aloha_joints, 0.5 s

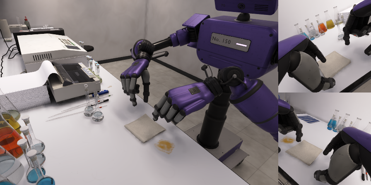R joints 65 37 -57 115 45 -63 57, 791 -56 76, 12 42 -90, 93 27 25, 47, tips 26 31 218, 26 132 220, 11 76 130, -17 71 116, -37 68 104. L joints 50 33 -39 123 36 -80 52, 768 128 73, 18 -33 -93, -96 16 -25, 47, tips 27 -31 218, 26 -133 220, 11 -76 130, -18 -70 116, -38 -68 105. Torso joints 397. Camera 1256 593 583, -50 -71 -50, -83 56 4
[0.880, 0.585, -0.683, 2.143, 0.626, -1.391, 0.906, 0.28, 0.027, -0.031, 0.218, 0.026, -0.133, 0.220, 0.011, -0.076, 0.130, -0.018, -0.070, 0.116, -0.038, -0.068, 0.105, 1.126, 0.645, -0.987, 2.005, 0.789, -1.106, 1.001, 0.28, 0.026, 0.031, 0.218, 0.026, 0.132, 0.220, 0.011, 0.076, 0.130, -0.017, 0.071, 0.116, -0.037, 0.068, 0.104, 0.397]

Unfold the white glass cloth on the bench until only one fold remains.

[0.895, 0.569, -0.699, 2.131, 0.627, -1.400, 0.892, 0.28, 0.027, -0.031, 0.218, 0.026, -0.133, 0.220, 0.011, -0.076, 0.130, -0.018, -0.070, 0.116, -0.037, -0.068, 0.105, 1.145, 0.636, -1.012, 1.993, 0.792, -1.109, 0.984, 0.28, 0.026, 0.031, 0.217, 0.027, 0.132, 0.219, 0.011, 0.077, 0.130, -0.017, 0.071, 0.116, -0.037, 0.068, 0.104, 0.397]
